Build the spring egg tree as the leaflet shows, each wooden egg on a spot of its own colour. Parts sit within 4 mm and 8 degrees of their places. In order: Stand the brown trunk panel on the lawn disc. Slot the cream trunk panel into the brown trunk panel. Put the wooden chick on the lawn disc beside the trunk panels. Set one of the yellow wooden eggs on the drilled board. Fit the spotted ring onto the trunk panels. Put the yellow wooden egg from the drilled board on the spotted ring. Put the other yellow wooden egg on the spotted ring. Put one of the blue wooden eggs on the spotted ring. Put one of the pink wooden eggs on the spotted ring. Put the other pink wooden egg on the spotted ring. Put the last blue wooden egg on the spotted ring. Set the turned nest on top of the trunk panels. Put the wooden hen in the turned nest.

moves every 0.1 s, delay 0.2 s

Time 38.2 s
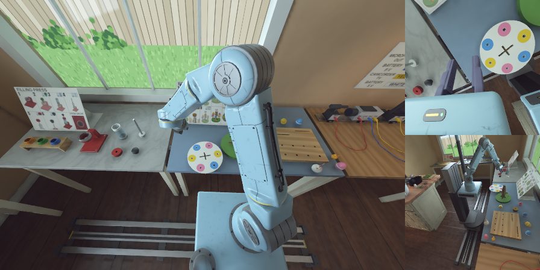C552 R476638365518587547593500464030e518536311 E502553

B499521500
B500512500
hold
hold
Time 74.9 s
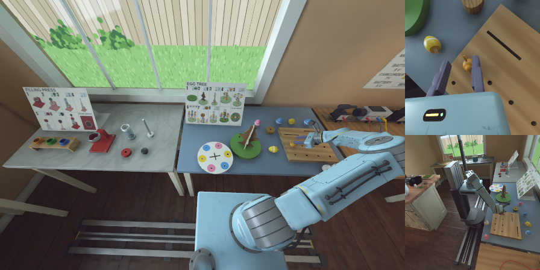C552 R647674375449570549570501572041e634590297 E502553

R503501497495520497500
R503501497495520496500
R503503498496516497500
R502503499498512498500
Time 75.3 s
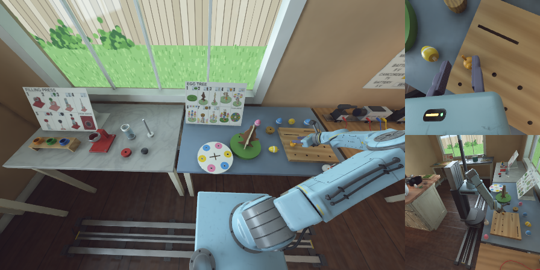C552 R648674374466575556587502550041e631580295 E502553

R501502500499506498500
R500501500499502499500
hold
hold
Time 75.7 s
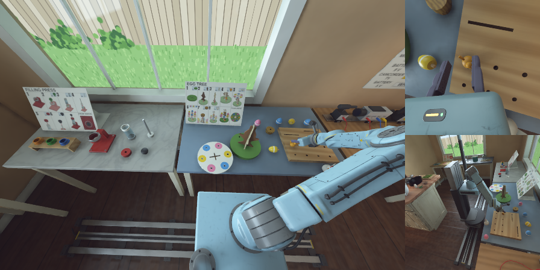C552 R649675373480579558595500533041e629576295 E502553

hold
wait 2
R500510500501500500500
R500520499
R501522499
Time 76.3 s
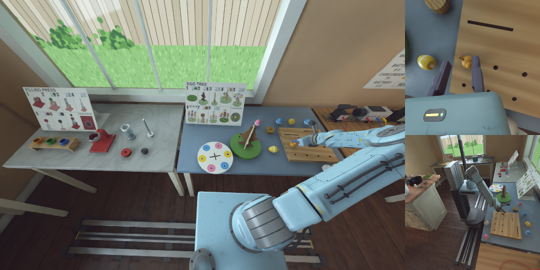C552 R649675373480579558595500532041e629576296 E502553

R500516500500499500500
R499514500
R498513499
R498507499
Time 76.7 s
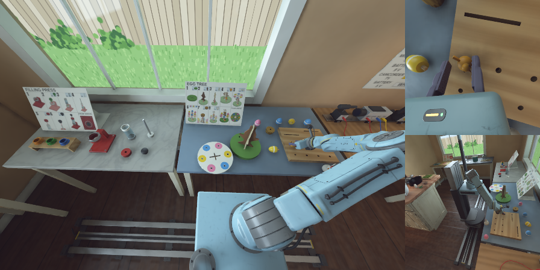C552 R649683373480579558594500533041e632583296 E502553

hold
R500500500
R501500500500500500482
hold
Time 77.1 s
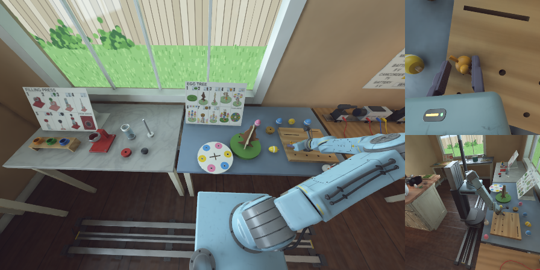C552 R648687373480579558594500533041e633585296 E502553

hold
hold
R500500500
hold
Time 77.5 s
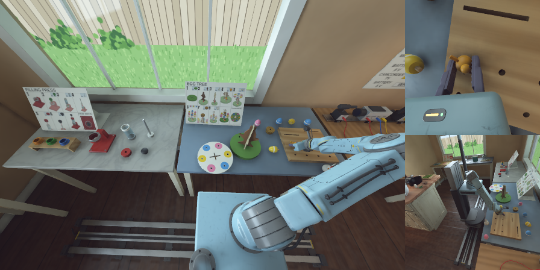C552 R648687373480579558594500533029e633585296 E502553

R500500500500500500490
hold
hold
hold
hold
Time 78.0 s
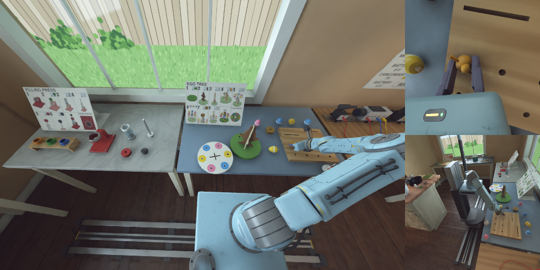C552 R648687373479579558594500533029e633585296 E502553

hold
hold
R501500500
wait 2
R501487500
R501475500500499499500
R498471500499494494500
R493473502498488489500
R489474503496482485500e480471510
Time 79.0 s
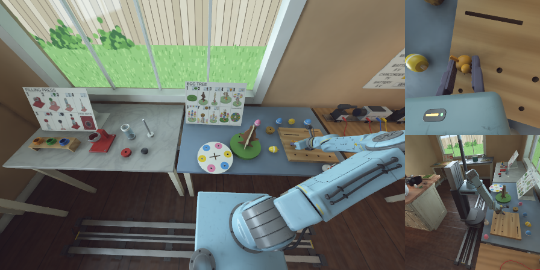C552 R649681372480579558594499534029e631581296 E502553

R486473503495479483500
R482473505494477483500
R479475506493477484500
R477479507493477485500
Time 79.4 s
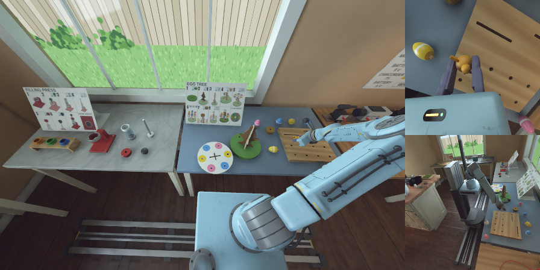C552 R644669373484585550581483556028e623568299 E502553

R475481508493475485500
R473484508493475486500
R472486508492475487500
R471489509492475489500
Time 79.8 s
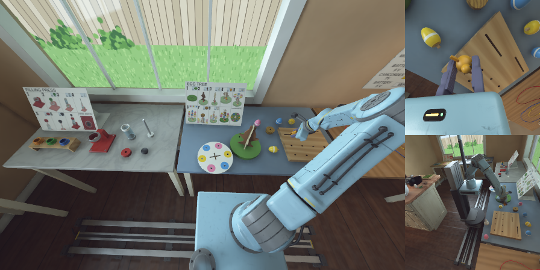C552 R634660377490593535549474583028e608557308 E502553

R470491510491474490500
R469494510491474490500
R469495510491474491500
R469497509490474492500
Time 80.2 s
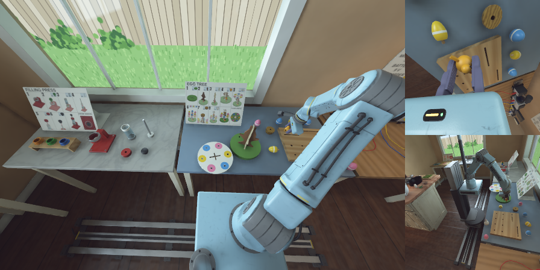C552 R621655380496598521509480597028e595551315 E502553

R469499509490474493500
R468500509489474494500
R469502509489474495500e483507516
R470503509489474497500
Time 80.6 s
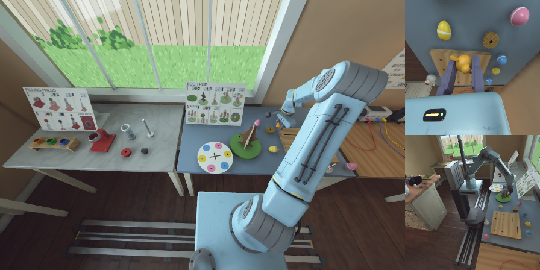C552 R607653385503600506467495594028e583550323 E502553

R469504509488475498500
R468506509487474498500
R468508508487474499500
R469508507487474501500
